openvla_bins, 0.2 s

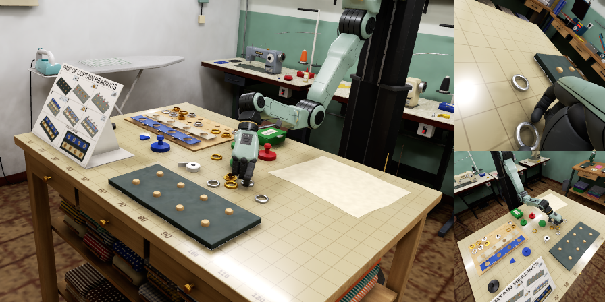R 66 101 1335, -7 92 37, -16 36 -92, 26, tips 23 25 129, 23 86 131, 8 54 78, -13 50 69. Base. Camera 595, 7 -92 -37

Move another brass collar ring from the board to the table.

129 100 120 128 131 129 66 128 127 128 128 129 128 128 128 133 128 127 133 128 128 128
